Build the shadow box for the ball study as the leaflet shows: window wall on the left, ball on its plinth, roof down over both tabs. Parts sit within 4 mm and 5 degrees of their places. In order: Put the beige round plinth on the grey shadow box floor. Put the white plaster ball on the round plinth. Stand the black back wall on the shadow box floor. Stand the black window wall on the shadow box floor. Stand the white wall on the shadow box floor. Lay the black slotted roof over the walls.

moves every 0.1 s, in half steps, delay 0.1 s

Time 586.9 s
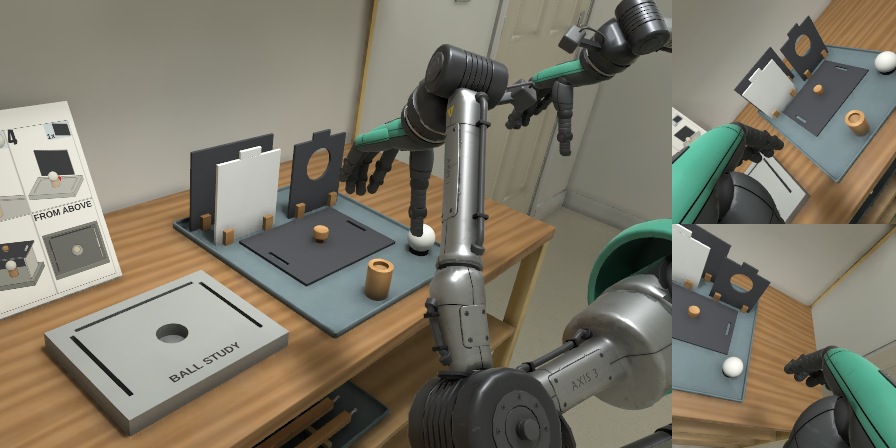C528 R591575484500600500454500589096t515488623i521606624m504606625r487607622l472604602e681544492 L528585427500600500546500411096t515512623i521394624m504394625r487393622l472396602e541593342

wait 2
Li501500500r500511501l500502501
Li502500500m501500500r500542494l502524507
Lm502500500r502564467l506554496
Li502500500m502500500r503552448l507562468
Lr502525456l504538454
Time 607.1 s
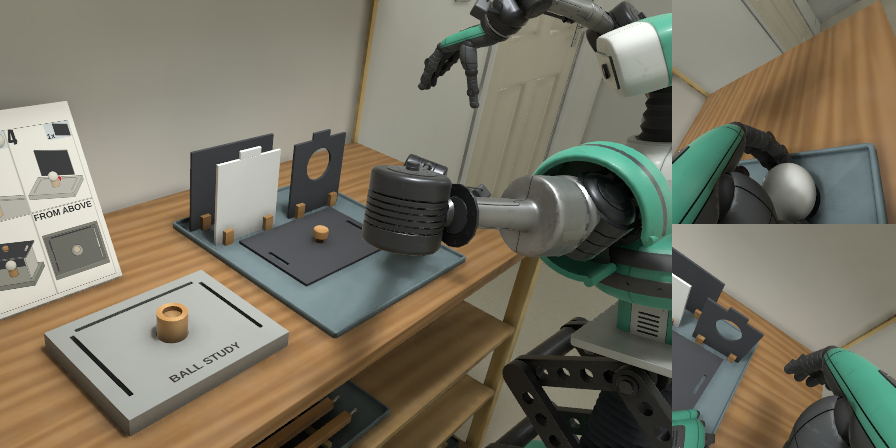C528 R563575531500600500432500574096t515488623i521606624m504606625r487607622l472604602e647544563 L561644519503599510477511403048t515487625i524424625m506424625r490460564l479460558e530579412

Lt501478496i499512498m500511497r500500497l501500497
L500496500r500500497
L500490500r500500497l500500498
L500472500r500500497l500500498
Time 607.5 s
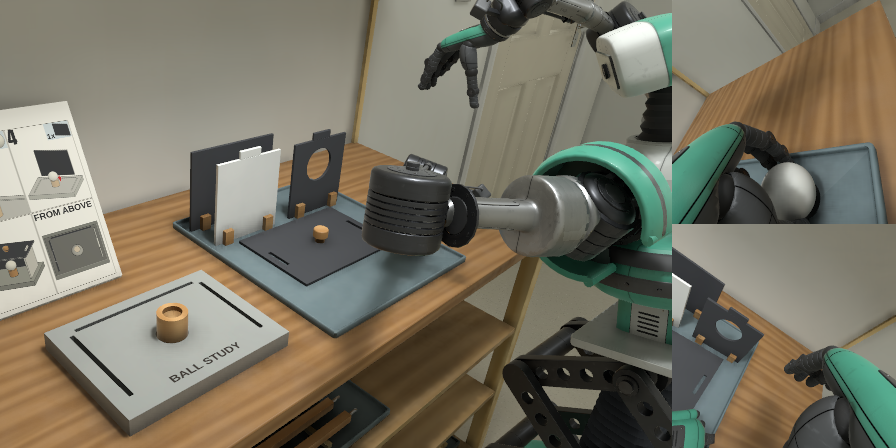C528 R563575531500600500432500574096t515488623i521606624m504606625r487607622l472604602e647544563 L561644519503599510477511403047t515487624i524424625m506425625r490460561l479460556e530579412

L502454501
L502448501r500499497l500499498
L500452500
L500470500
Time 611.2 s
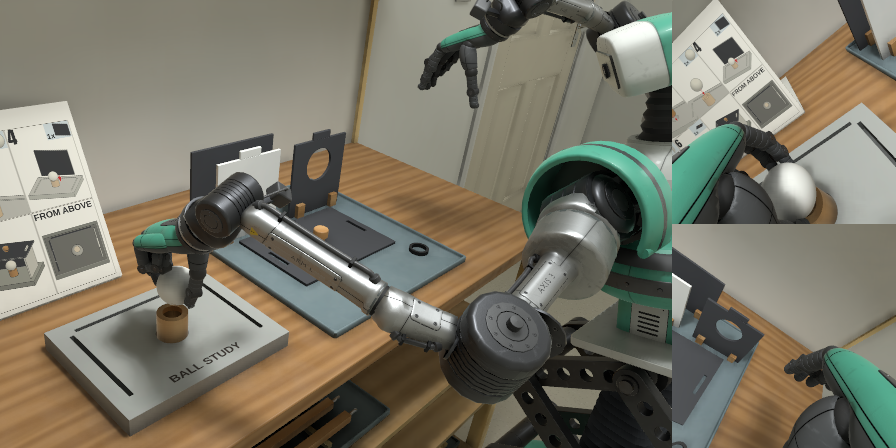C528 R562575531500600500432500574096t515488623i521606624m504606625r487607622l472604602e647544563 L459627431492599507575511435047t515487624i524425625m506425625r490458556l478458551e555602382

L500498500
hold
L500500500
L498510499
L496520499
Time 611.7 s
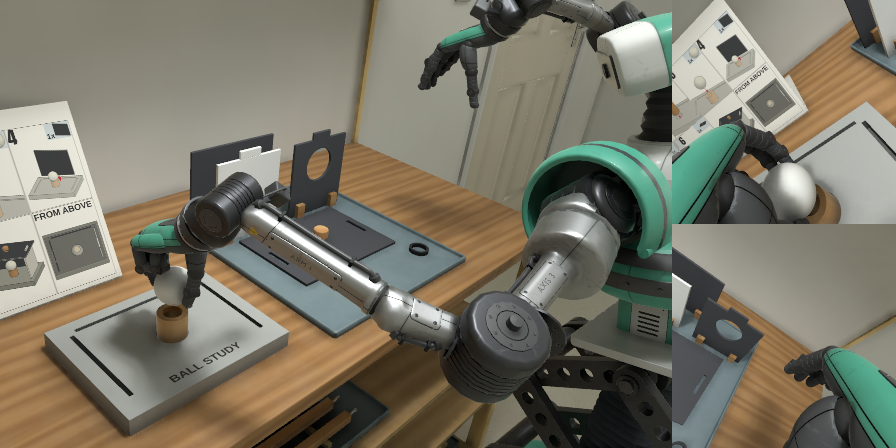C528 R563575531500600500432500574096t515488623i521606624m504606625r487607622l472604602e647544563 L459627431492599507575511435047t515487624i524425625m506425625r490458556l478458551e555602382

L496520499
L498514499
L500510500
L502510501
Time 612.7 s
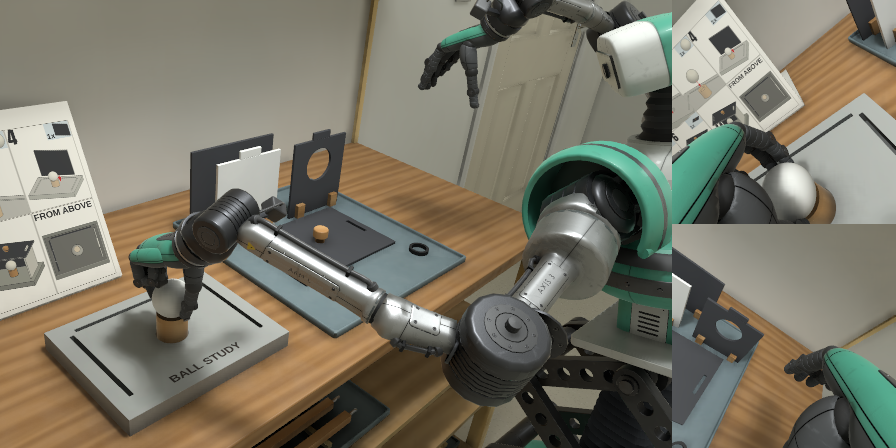C528 R563575531500600500432500574096t515488623i521606624m504606625r487607622l472604602e647544563 L458632430492599507575511435047t515487624i524425625m506425625r490458556l478458551e555603382

L500496500t500501500i500499500m500499500r500501500
L500492500t500501500i500499500r500501500
L500472500t500501500i500498500m500498500
L502450501t500502500i500498500m500498500
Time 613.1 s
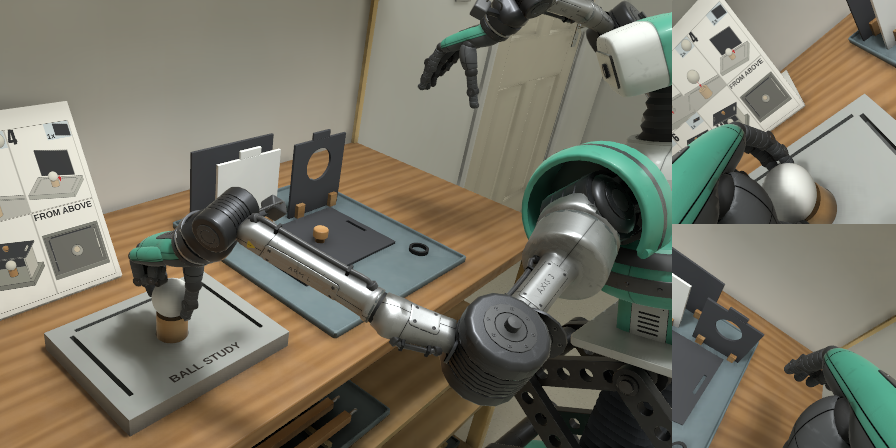C528 R562575531500600500432500574096t515488623i521606624m504606625r487607622l472604602e647544563 L458631430492599507575511435051t515489625i524423626m506424625r490458556l478458551e555603382

L502440501t500505500i500493500m500493500r500500501l500501501
L502444501t500510500i500488500m500488500r500502503l501503503
L499464502t500507500m500489500r500501506l500501504
Lt500503500r500501504l501502504
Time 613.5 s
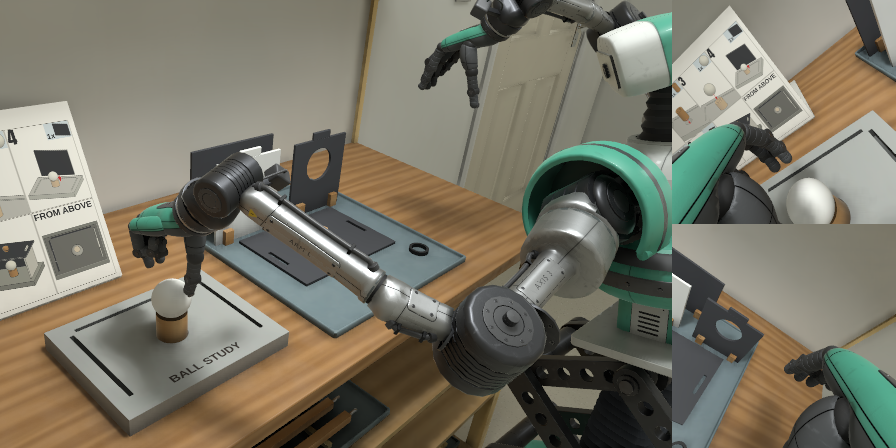C528 R563575531500600500432500574096t515488623i521606624m504606625r487607622l472604602e647544563 L458619431491599507575511435067t515496625i524413626m506414625r490460558l478460552e553601383

Li499498500r500500503l501501506
Lr500500502l501501504
L501498503t500498500i500502500m500503500r500500505l500500504
L504486523t500493500i500508500m500509500r500500504
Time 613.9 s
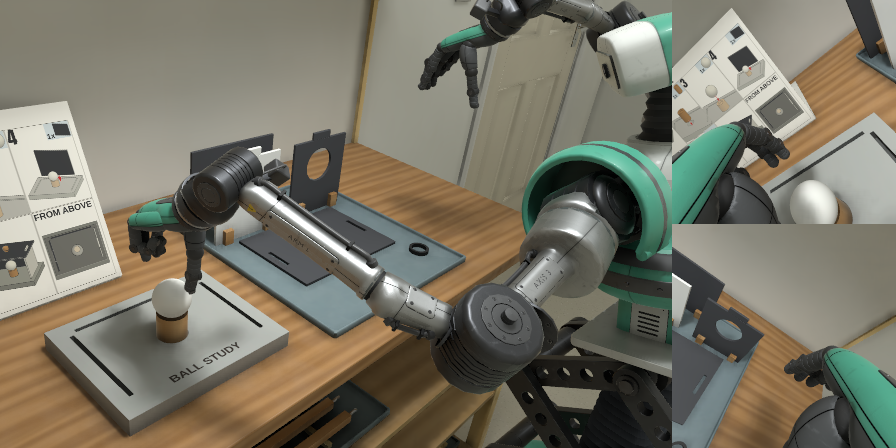C528 R563575531500600500432500574096t515488623i521606624m504606625r487607622l472604602e647544563 L458619431492599507575511435072t515497625i524410626m506410625r490460563l479461558e553601383

L506472547498500499500t500489500i500510500m500512500l500500501
L509462574497502497500t500489500i500511500m500512500
L511458593t500490500i500511500m500511500
L511460604t500490500i500505500m500505500
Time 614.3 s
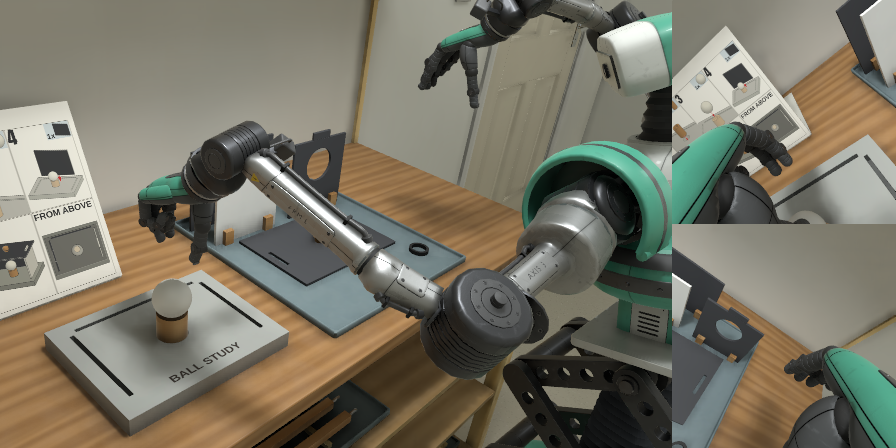C528 R563575531500600500433500574096t515488623i521606624m504606625r487607622l472604602e647544563 L460613442493600506575509435049t515486625i524421626m506423625r490460566l479461560e550598385

L512466607498500499500t500497500i500506500m500504500
L512468607499502497500t500497500
L512472609499502497500t500499499i500503499m500502499
L510476608499500497500t500492499i500504499m500504499r500500498l500500498
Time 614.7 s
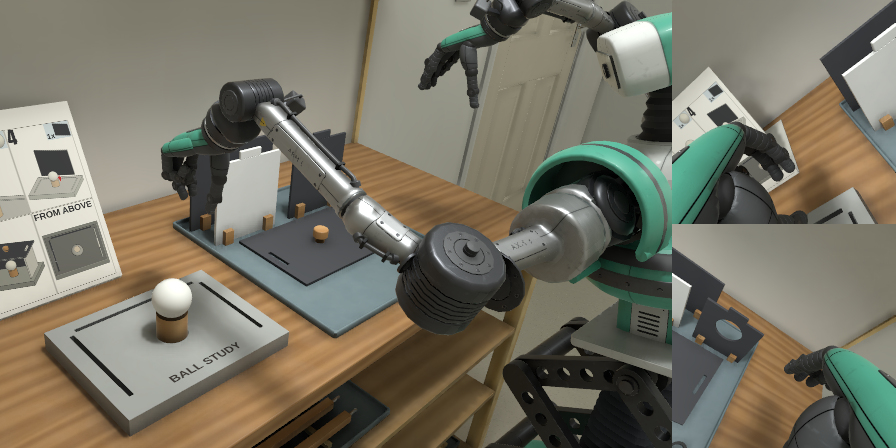C528 R563575531500600500432500574096t515488623i521606624m504606625r487607622l472604602e647544563 L462606464495600504575507434037t515480625i524428626m506429625r490460566l479461560e542588392

L510480608499500497500t500499500i500501500m500501500r499500500l501500500
L507482609t500499500i500499500m500499500r500500501e464456564
L507484609498502499500t500502500r500500501l500500501
L506490611i500499500
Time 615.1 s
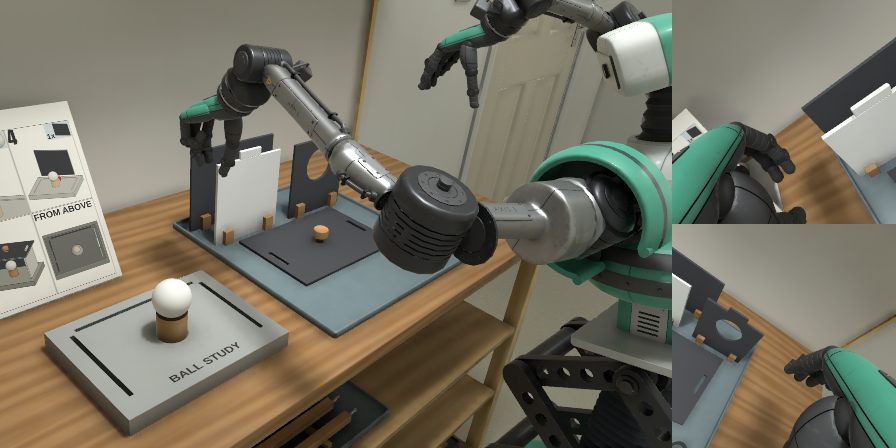C528 R563575531500600500433500574096t515488623i521606624m504606625r487607622l472604602e647544563 L463602487496600503575505434033t515477624i524429625m506430625r490460566l479461560e534577404

L506488611501502498500
L507494609499500497500
L506498611
L505504610498502499500
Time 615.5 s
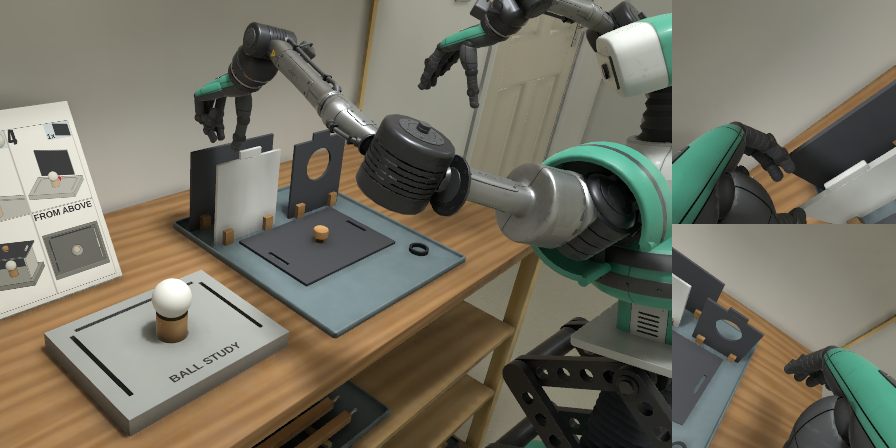C528 R563575531500600500433500574096t515488623i521606624m504606625r487607622l472604602e647544563 L465600511498600501574502433034t515478624i524429625m506429625r490460566l478461560e529569422

L504508606499502497500
L503510586
L501510562500500500500
L499506532
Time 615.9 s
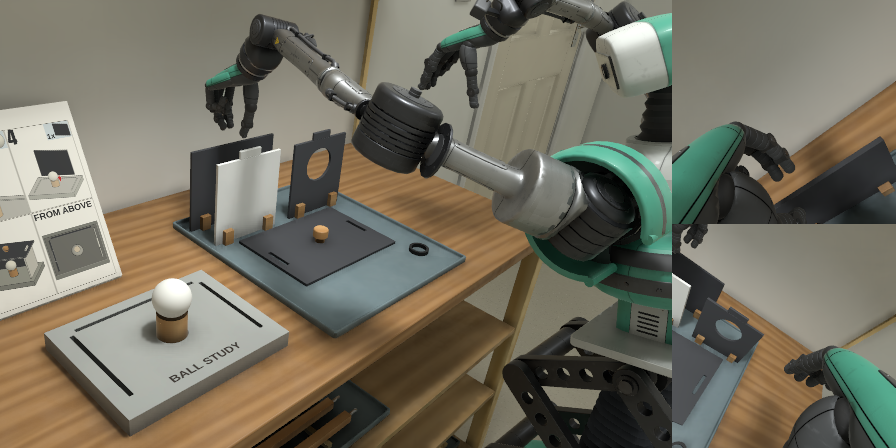C528 R563575531500600500432500574096t515488623i521606624m504606625r487607622l472604602e647544563 L465602531500600500574500432034t515478624i524429625m506429625r490460566l478461560e528565442

hold
L501500498500500500500
hold
L501502498t500498500i500502500m500502500
L499516497t500496500i500505500m500504500
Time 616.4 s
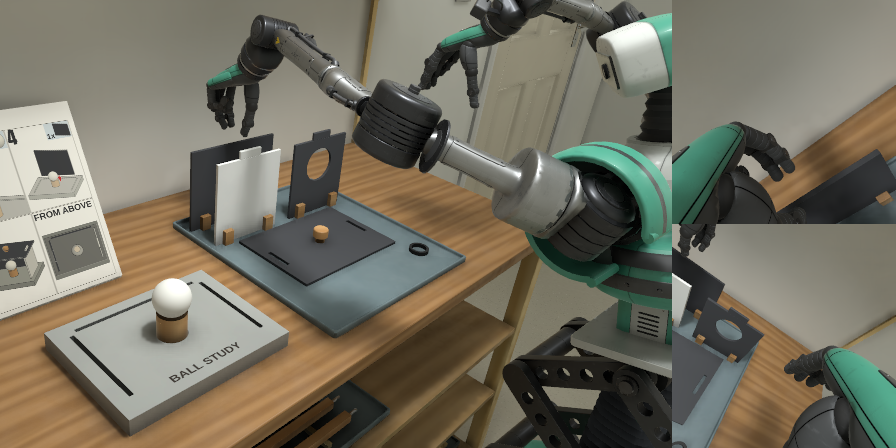C528 R563575531500600500432500574096t515488623i521606624m504606625r487607622l472604602e647544563 L465603533500600500574500432034t515478624i524429625m506429625r490460566l478461560e529565447

L498534493e491520488
L498544493t500496500i500505500m500504500
L499546496t500497500i500505500m500504500
L499542497t500497500i500505500m500504500
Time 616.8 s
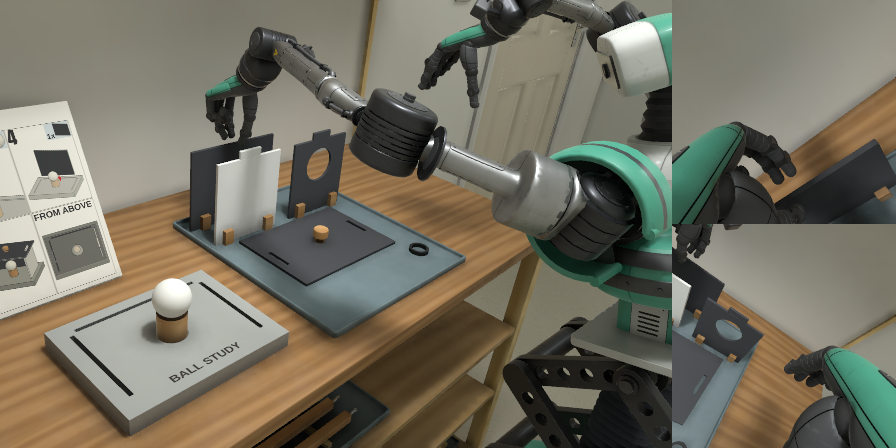C528 R563575531500600500432500574096t515488623i521606624m504606625r487607622l472604602e647544563 L465609533500600500574500432026t515474624i524434625m506433625r490460566l478461560e527568445

L500536500t500497500i500505500m500504500
L502520501t500497500i500505500m500504500
Lt500496500i500505500m500504500
Lt500496500i500505500m500504500
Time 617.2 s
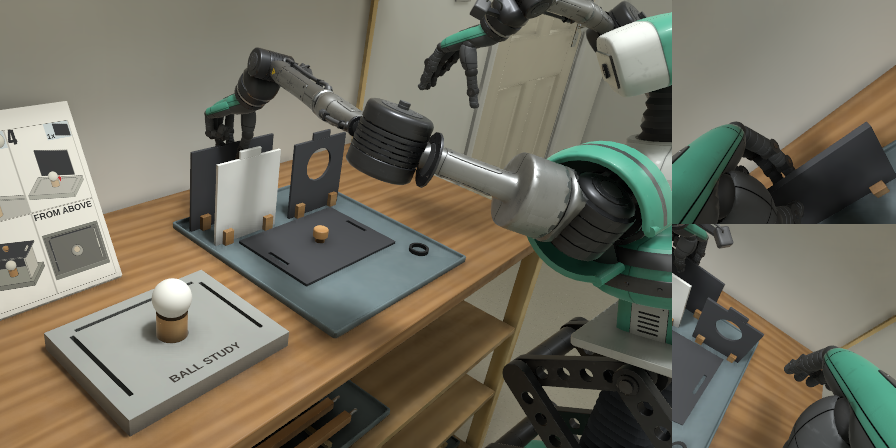C528 R563575531500600500432500574096t515488623i521606624m504606625r487607622l472604602e647544563 L465617532500600500574500432015t515470624i524441625m506439625r490460566l478461560e527570444

Lt500496500i500505500m500504500
L500498500t500496500i500505500m500504500
Lt499496500i500505500m500504500
Lt499496500m500504500
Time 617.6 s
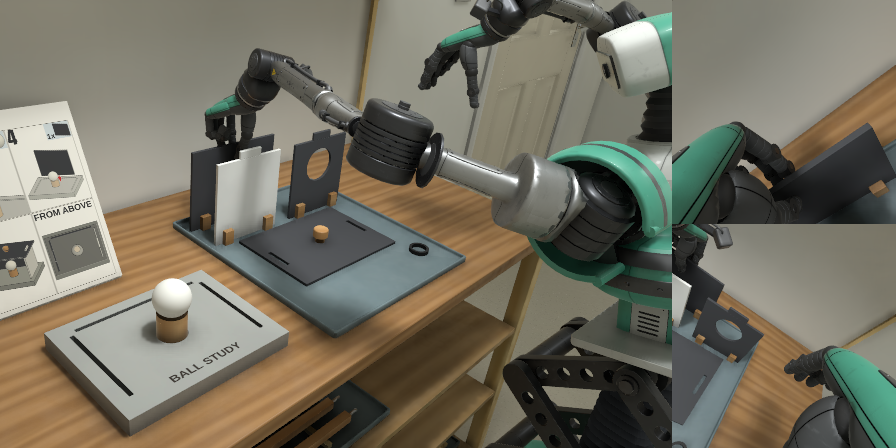C528 R563575531500600500432500574096t515488623i521606624m504606625r487607622l472604602e647544563 L465616532500600500574500432006t516466624i524446626m506443625r490460566l478461560e527570444

Lt500501500i500501499m500504500
Lt500499500i499502499m500502500
Lt501487496i498508497m500504498r500500499l501500499
L500496500t502475490i497513495m499508495r500500497l501500497
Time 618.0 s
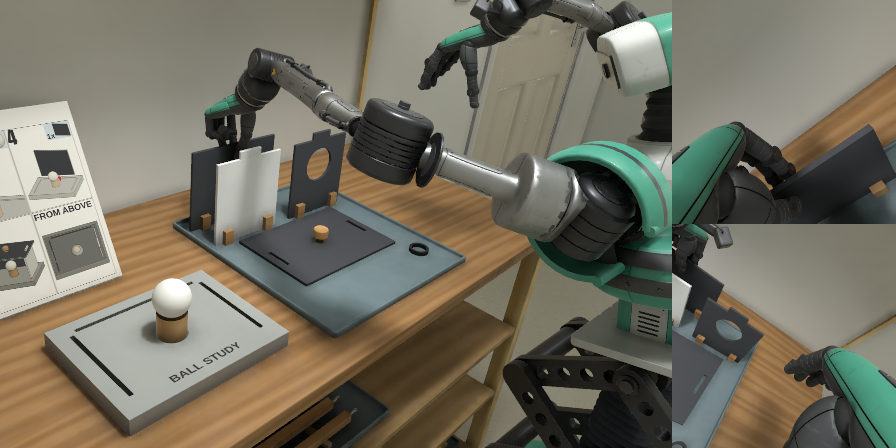C528 R563575531500600500432500574096t515488623i521606624m504606625r487607622l472604602e647544563 L465616532500600500574500432004t515466625i524447626m506447625r490460566l478461560e527570444

L500490500t504468485i495516493m499512493
L500470500i495516493r500500497l501500497
L502452501t504470486i496517492r500500497l501500497
L503442499i502517493
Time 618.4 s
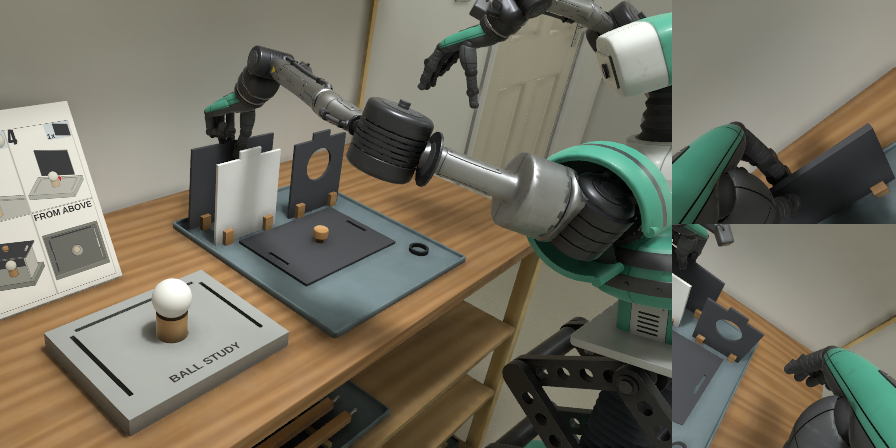C528 R562575531500600500432500574096t515488623i521606624m504606625r487607622l472604602e647544563 L465614532500600500574500432000t515463624i517448625m507448624r490460563l479461557e527569444

L503448499t503470486r500500497l500500498
L501466498i495515494m497512493r500500497l500500498
hold
hold
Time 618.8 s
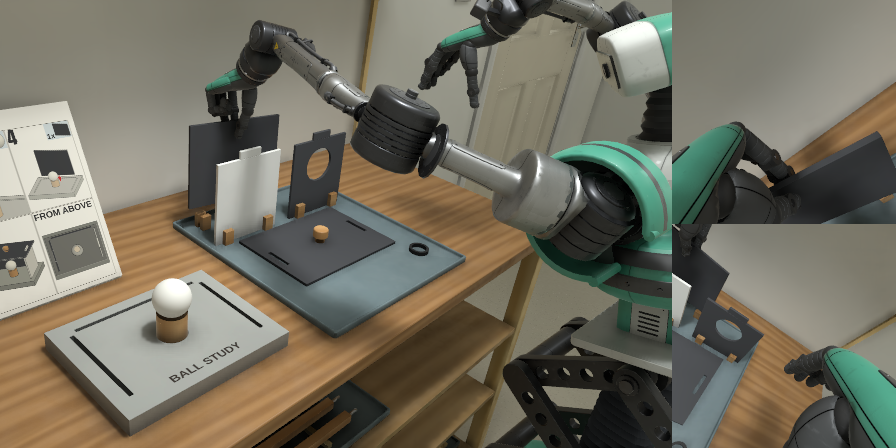C528 R563575531500600500432500574096t515488623i521606624m504606625r487607622l472604602e647544563 L465604532500600500574500432000t515463624i522449626m509447625r490460559l479461554e528566445

Li498516492m496513492r500499498l500499499
Lt505470486
Ll500499499
hold
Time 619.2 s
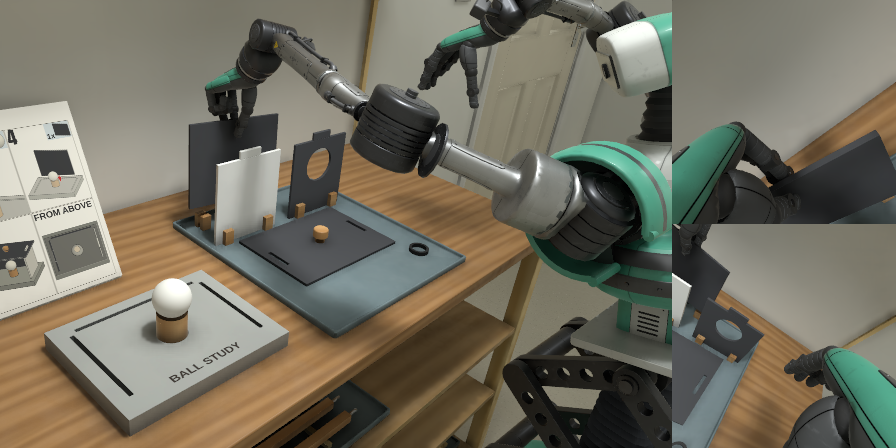C528 R562575531500600500432500574096t515488623i521606624m504606625r487607622l472604602e647544563 L465604532500600500574500432000t515463624i523449626m507447625r490460558l479460552e528566445

hold
Lt504470486
hold
hold
hold
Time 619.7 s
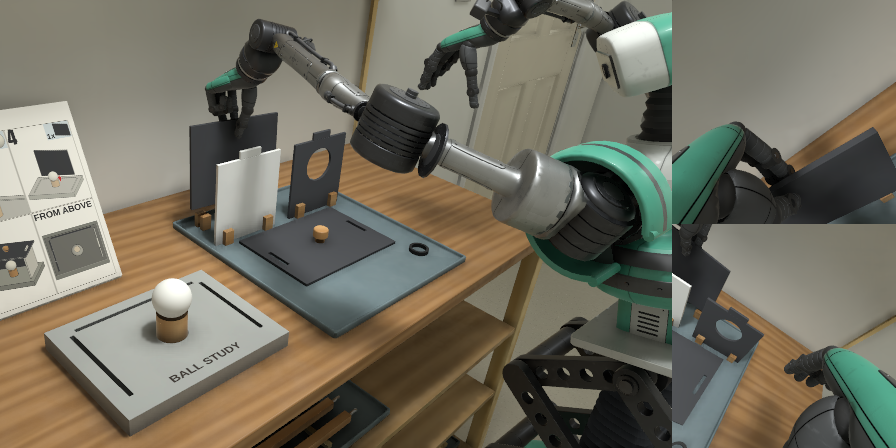C528 R563575531500600500432500574096t515488623i521606624m504606625r487607622l472604602e647544563 L465604532500600500574500432000t516463624i523449626m506448624r491459557l479460552e528566445

L500498500
hold
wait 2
L501470498
L501440496
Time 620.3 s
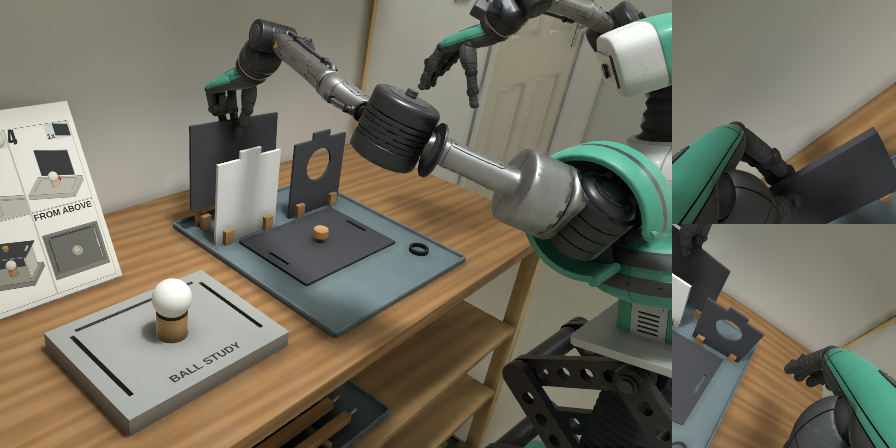C528 R562575531500600500432500574096t515488623i521606624m504606625r487607622l472604602e647544563 L465604532500600499574499432000t516463624i523449626m506448624r491459557l479460552e528566445

L503410492
L503396486
L501390473
L500396460
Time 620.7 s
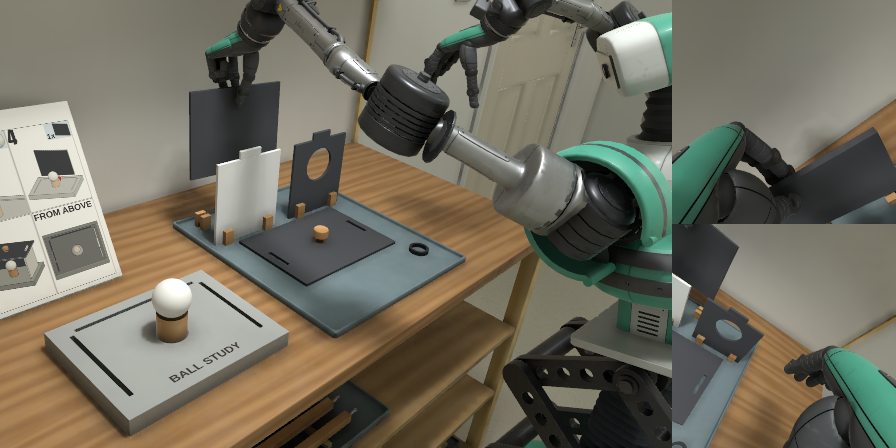C528 R563575531500600500432500574096t515488623i521606624m504606625r487607622l472604602e647544563 L465585530500600500574500432000t516463624i523449626m506448624r491459557l479460552e530560448

L497408439499498502500
L495424421
L490450405499498502500
L487474395499498502500
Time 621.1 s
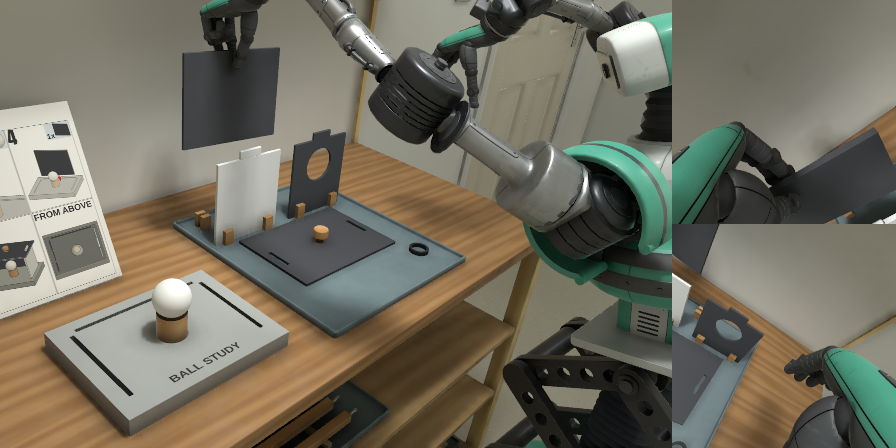C528 R563575531500600500432500574096t515488623i521606624m504606625r487607622l472604602e647544563 L464568516499600500574501433000t516463624i523449626m506448624r491459557l479460552e533554444

L484500392499496502500e495524415
L480516393
L478528396499498502500
L477536400
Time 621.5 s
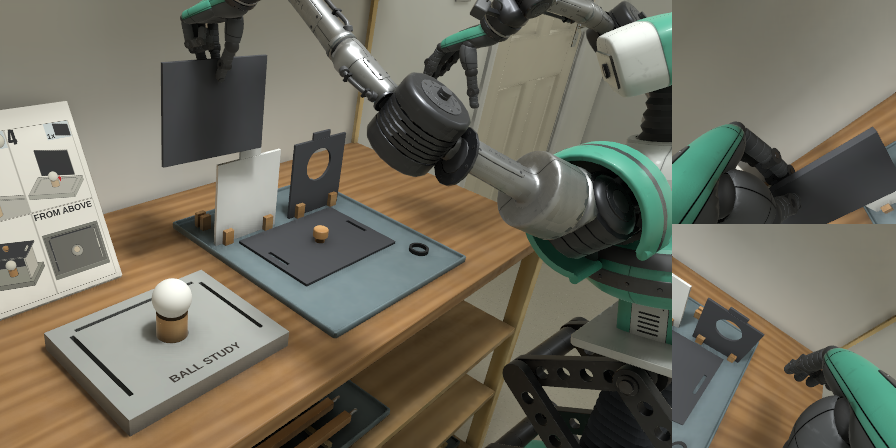C528 R562575531500600500432500574096t515488623i521606624m504606625r487607622l472604602e647544563 L460569494498600500576502435000t516463624i523449626m506448624r491459557l479460552e532558427

L476544402499498502500
L471550404
L470554408500498500500
L468558412499498502500
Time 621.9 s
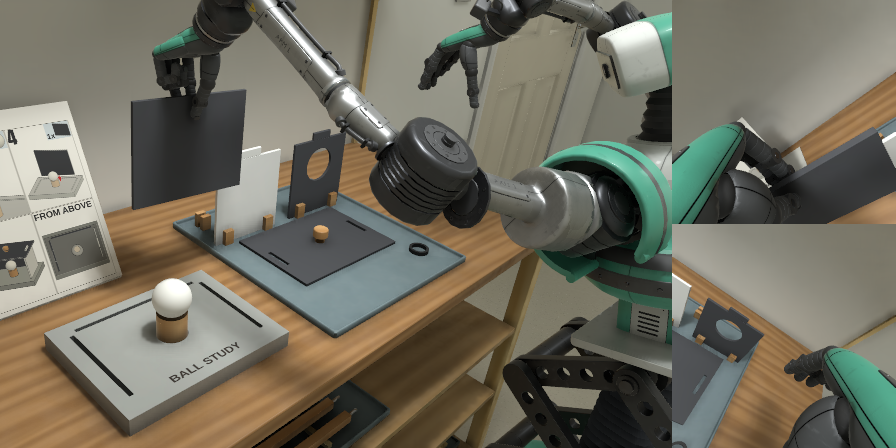C528 R563575531500600500432500574096t515488623i521606624m504606625r487607622l472604602e647544563 L455579473496600500576503435000t516463624i523449626m506448624r491459557l479460552e533566412

L467562416499498502500
L468564418499498502500
L469562427
L470560436499498502500
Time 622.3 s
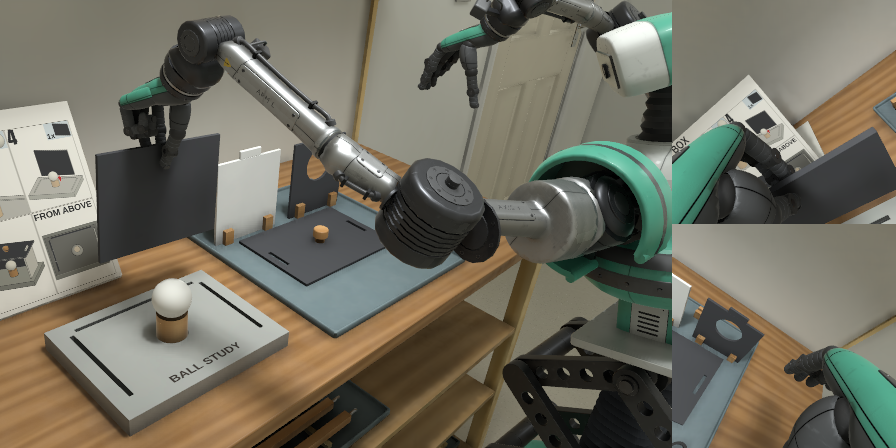C528 R562575531500600500432500574096t515488623i521606624m504606625r487607622l472604602e647544563 L448592456495600500577504436000t516463624i523449626m506448624r491459557l479460552e535575403

L475552452499498502500
L483542466499498502500
L492532482
L496524492
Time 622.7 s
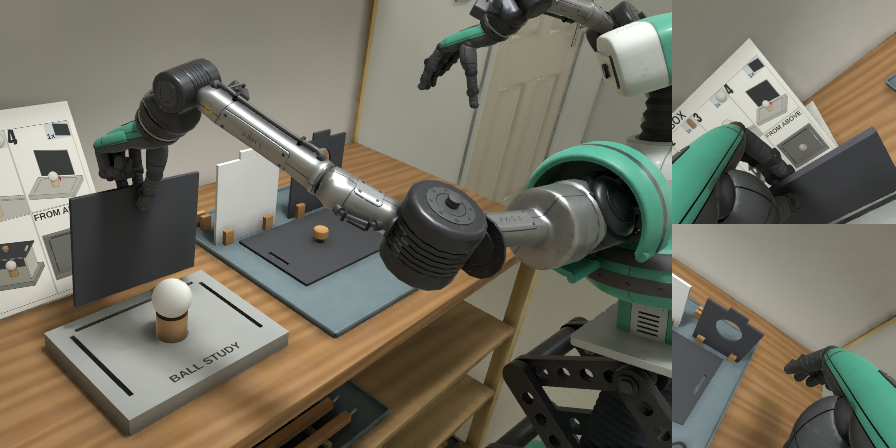C528 R562575531500600500432500574096t515488623i521606624m504606625r487607622l472604602e647544563 L443603447494600499578504437000t516463624i523449626m506448624r491459557l479460552e537580400

L500518500
L502514501
L502508501
hold
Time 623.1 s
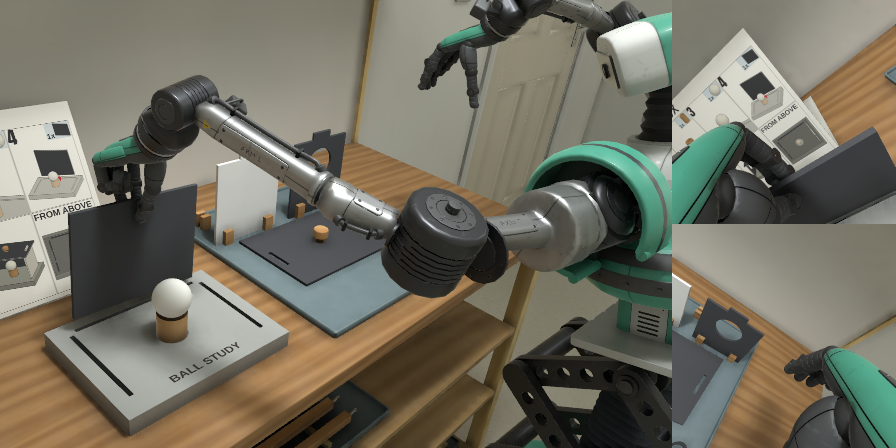C528 R562575531500600500432500574096t515488623i521606624m504606625r487607622l472604602e647544563 L443608446494600499578504437000t516463624i523449626m506448624r491459557l479460552e537581399

hold
hold
L501500498
L503502499
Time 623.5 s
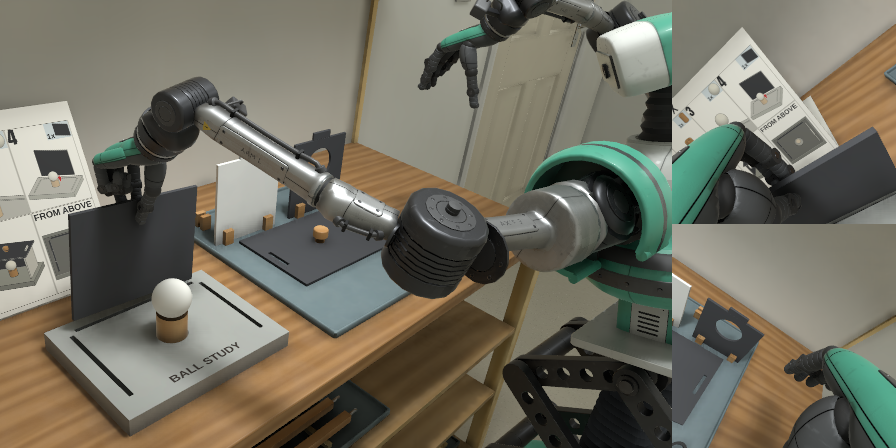C528 R563575531500600500432500574096t515488623i521606624m504606625r487607622l472604602e647544563 L443608446494600499578504437000t516463624i523449626m506448624r491459557l479460552e537582399

L503506499
L502508501
L502510501
L503508503
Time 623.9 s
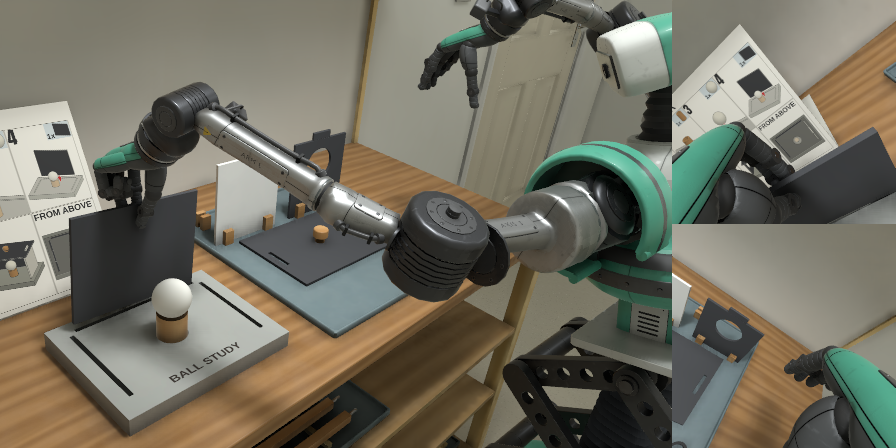C528 R562575531500600500432500574096t515488623i521606624m504606625r487607622l472604602e647544563 L443610446494600499578504437000t516463624i523449626m506448624r491459557l479460552e538582398

L507506505
L507506505
L503508503
L502508501
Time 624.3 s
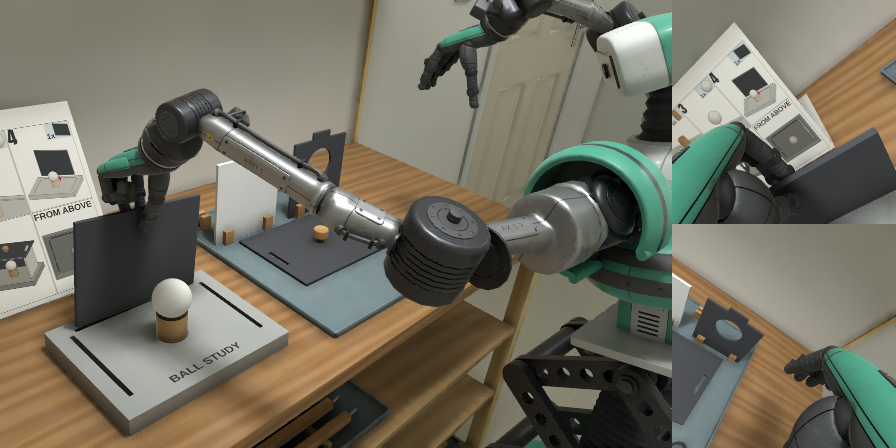C528 R563575531500600500432500574096t515488623i521606624m504606625r487607622l472604602e647544563 L444611447494600499578504437000t516463624i523449626m506448624r491459557l479460552e538583397

L500510500
L499510497503500499500
L496508494
L496506494503498497500
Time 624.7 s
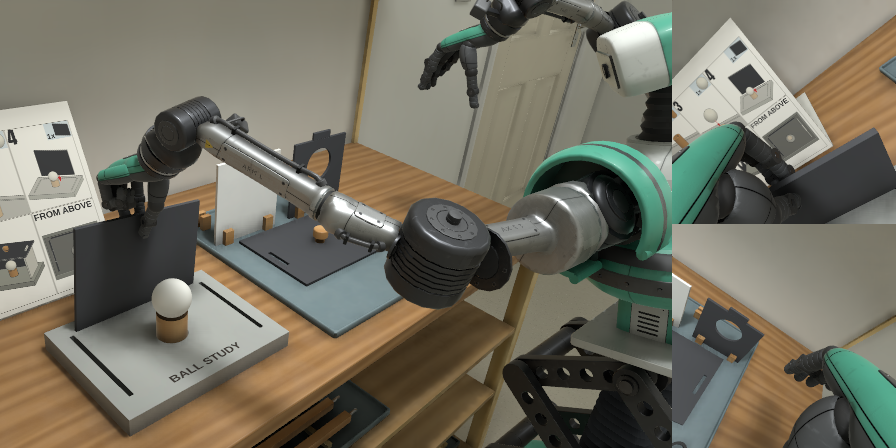C528 R562575531500600500432500574096t515488623i521606624m504606625r487607622l472604602e647544563 L443614447495600500578504437000t516463624i523449626m506448624r491459557l479460552e538584397

L495506496503498497500
L495508496503500497500
L496508494
L496506494503500499500
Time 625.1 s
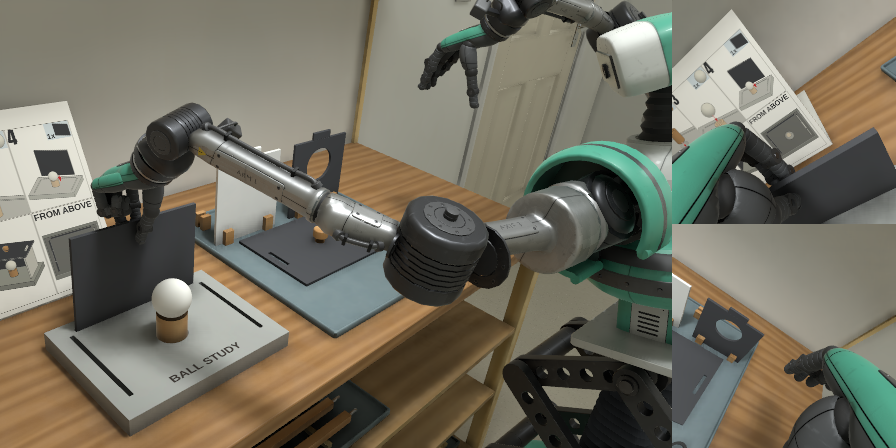C528 R562575531500600500432500574096t515488623i521606624m504606625r487607622l472604602e647544563 L442616446497600502578504438000t516463624i523449626m506448624r491459557l479460552e538583398

L499504497
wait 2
L500500500
hold
Lt504474489i497513494m499511494
Lt502489497i499506498m500505498
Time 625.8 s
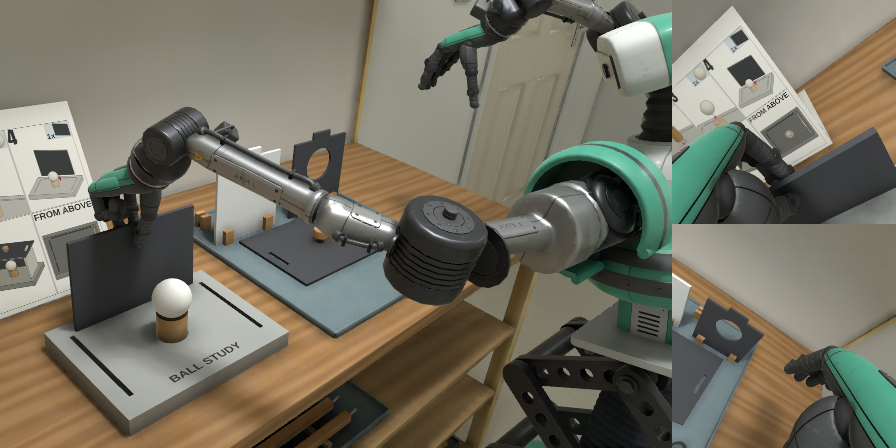C528 R563575531500600500432500574096t515488623i521606624m504606625r487607622l472604602e647544563 L442617445497600503578504438000t516463624i523449625m506448624r491459557l479460552e537583398

L500500500501500498500t500501500i500499500m500499500
L500498500
L500496500t500501500i500498500m500498500
L501478498t500501500i500498500m500498500
L502454501t500504500i499495500m500495500
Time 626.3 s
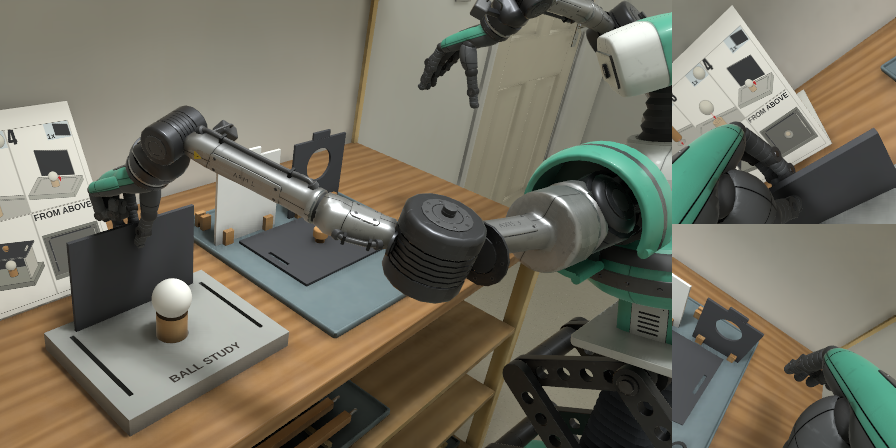C528 R563575531500600500432500574096t515488623i521606624m504606625r487607622l472604602e647544563 L442617446498600503578504438005t515466625i524447626m506446625r491459557l479460552e537583398

L509434512t500509499i500485500m500490500r500501503l500501503
L519426528501502498500t500513499i500483500m500485500r500501506
L536444554t500509500r500500505
L551472576501502496500t500504500r500500503l500500505
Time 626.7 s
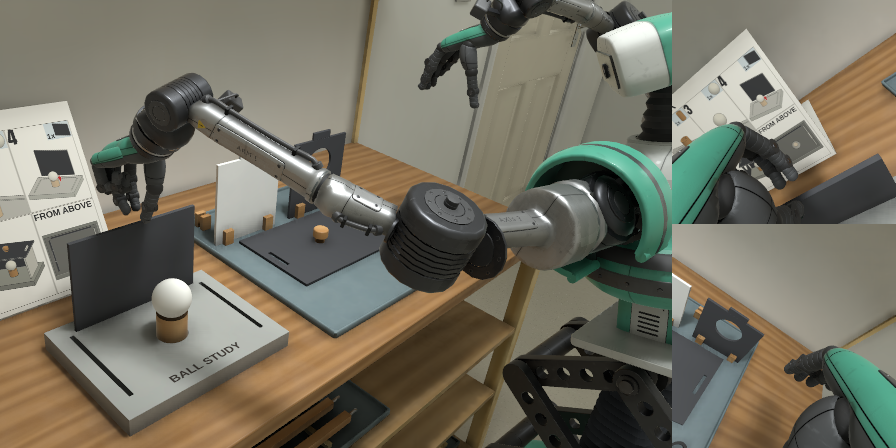C528 R563575531500600500432500574096t515488623i521606624m504606625r487607622l472604602e647544563 L443605448498600504578504438024t515474624i524434626m507436625r491460560l478461554e536580400

L560490588502502494500r500500502
L561496590504502495500r500500502
L561498590503502497500e495504502
L561498590503502497500r500500502l501500501
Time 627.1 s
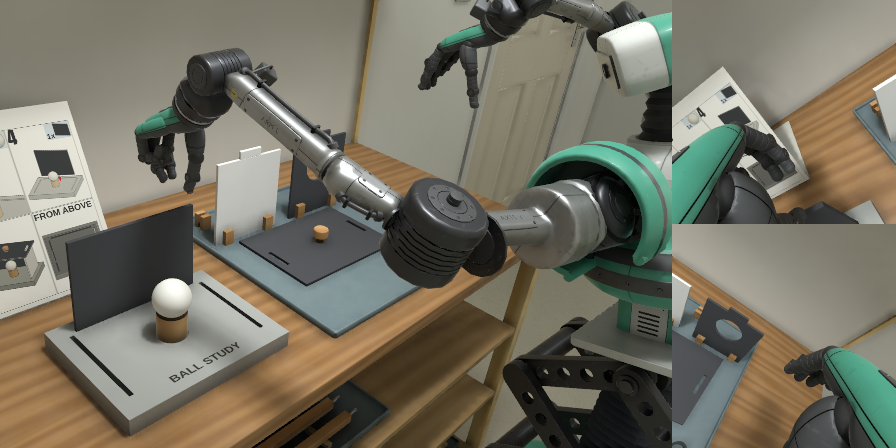C528 R563575531500600500432500574096t515488623i521606624m504606625r487607622l472604602e647544563 L455601465501600505577502437034t515478624i524428626m507429625r491460564l478461559e537579400

L558500591503502497500
L558498593504502495500
L558500591r499499501
L558500591503502497500
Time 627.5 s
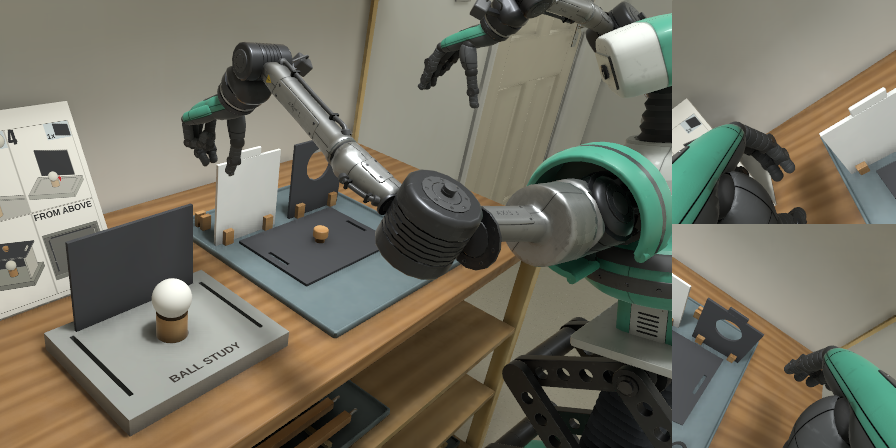C528 R563575531500600500433500574096t515488623i521606624m504606625r487607622l472604602e647544563 L467601485503600507577502436034t515478624i524428626m507429625r491460566l479461560e535577403

L558500591503504497500e484480537
L558500591e484478543
L558500593503502497500e485476548
L555500595504502495500
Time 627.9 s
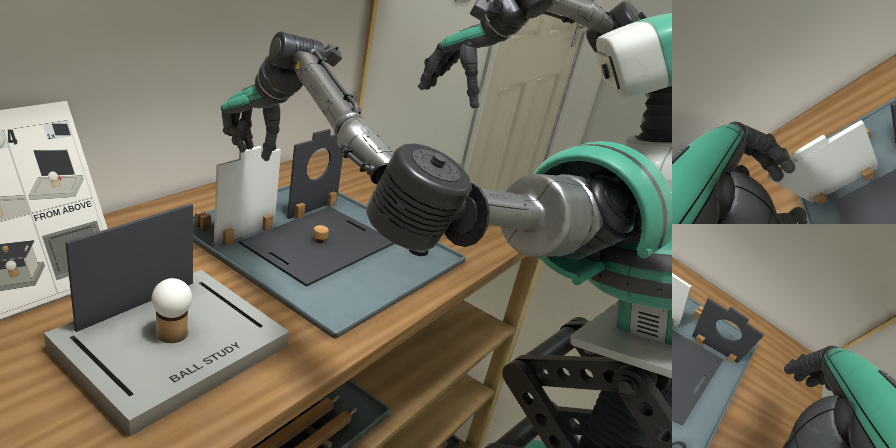C528 R563575531500600500432500574096t515488623i521606624m504606625r487607622l472604602e647544563 L480601504505600508576501435034t515478624i524428626m507429625r490460566l479461560e532572410

L555500595504502495500
L556500593503502497500
L556500593503502497500
L553498594503502497500
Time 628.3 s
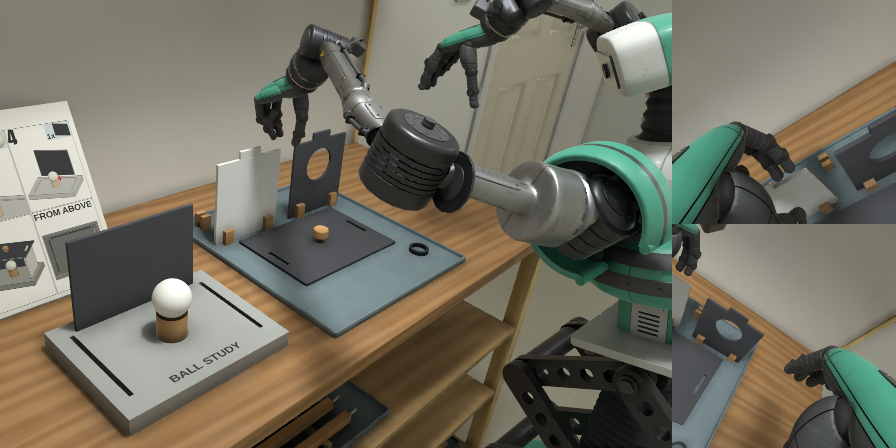C528 R563575531500600500432500574096t515488623i521606624m504606625r487607622l472604602e647544563 L491601524508599510575500434034t515478624i524428626m507429625r490460566l479461560e530566423

L553498594503502497500e499478572
L552498591504502495500e500486575
L544498578504502495500
L531498560503502497500
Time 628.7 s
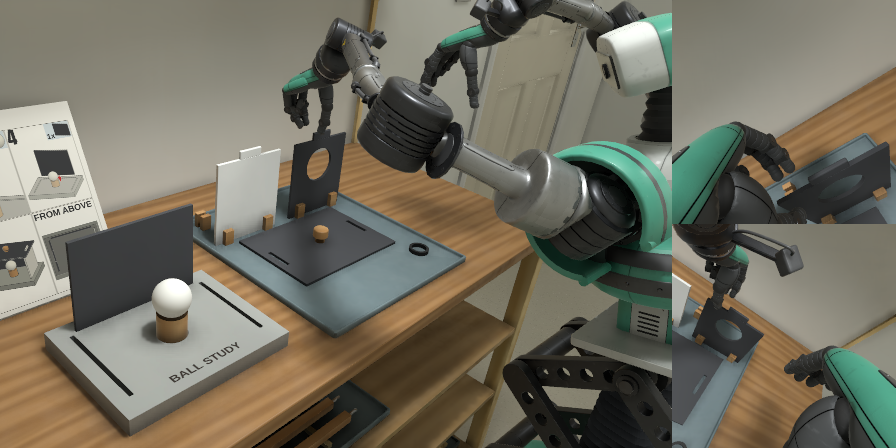C528 R563575531500600500433500574096t515488623i521606624m504606625r487607622l472604602e647544563 L504601546512599512574499432034t515478624i524428626m507429625r490460566l479461560e530560442

L517498534
L509500512
hold
hold
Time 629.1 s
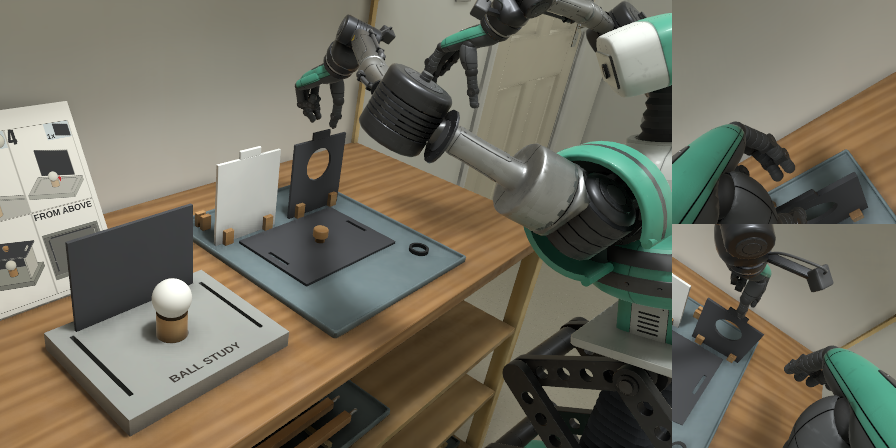C528 R563575531500600500432500574096t515488623i521606624m504606625r487607622l472604602e647544563 L507601553513598512573499432034t515478624i524428626m507429625r490460566l479461560e530560446

L498516495502500501500i500503500m500501501
L496534494t500496501i500506500m500504501
L496544494i500506499
L498542495t500496500i500507499m500506499
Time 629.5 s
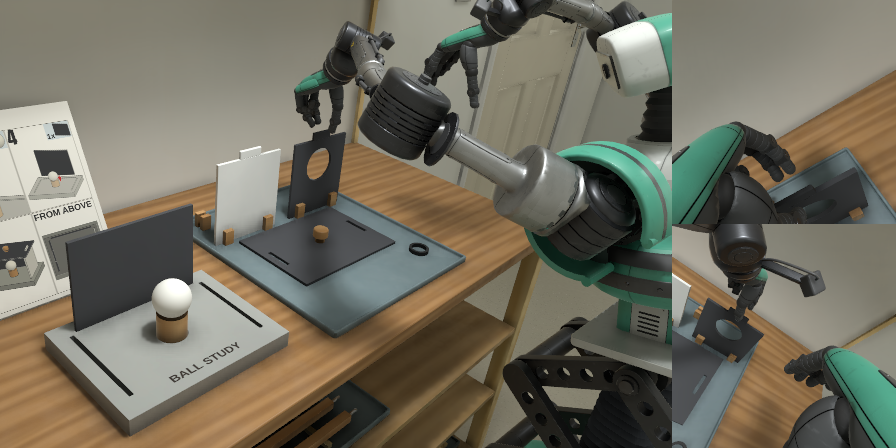C528 R563575531500600500432500574096t515488623i521606624m504606625r487607622l472604602e647544563 L507604552512598513573500432032t515477624i524431626m507430626r490460566l479461560e530561444

L501540498t500494500i500506500m500506500
L500534500t499494500m500506500
L500520500i500504500m500505500
Lt500495500i500506500m500506500
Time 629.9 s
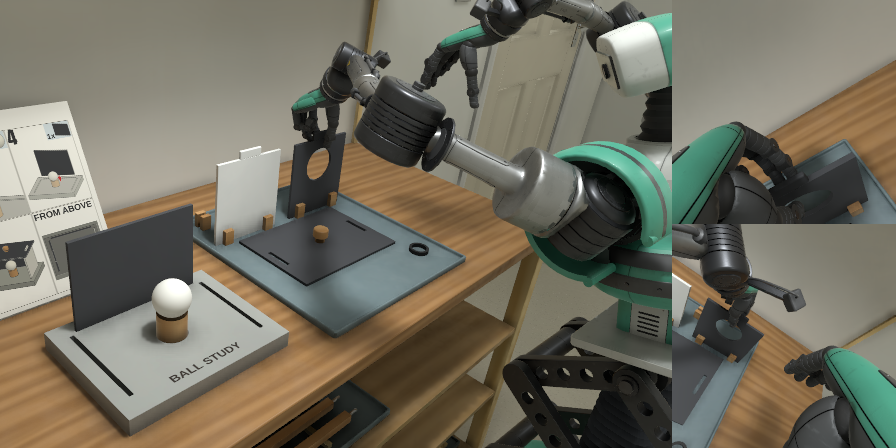C528 R563575531500600500432500574096t515488623i521606624m504606625r487607622l472604602e647544563 L506613552513598513573500432018t515471625i524438626m507437626r490460566l479461560e529563444

Lt500494500m500506500
Lt500494500i500505500m500505500
Lt500494500i500506500m500506500
Lt500494500m500506500
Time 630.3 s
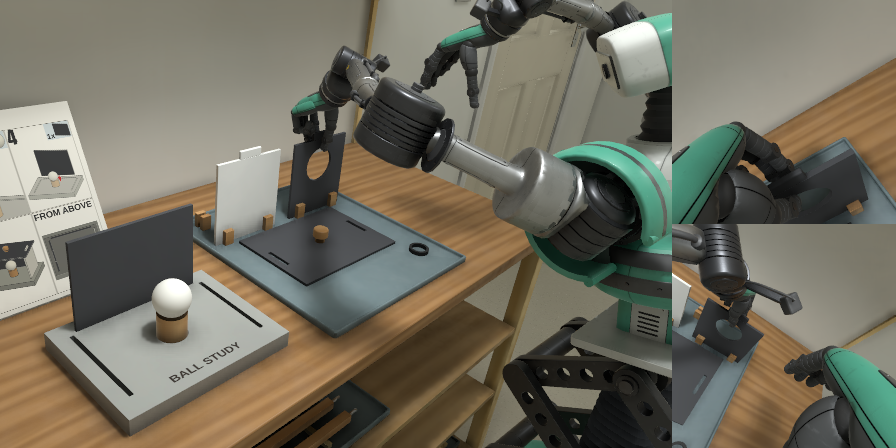C528 R563575531500600500432500574096t515488623i521606624m504606625r487607622l472604602e647544563 L506613552512598513573500432005t515464625i524445626m507444626r490460566l479461560e529563444

Lt501488496i499505498m499505497r500500499l500500499
Lt503476490i497510495m499509494r500500497l500500497
Lt504468483i496514492m498513491
Lt504470485r500500497
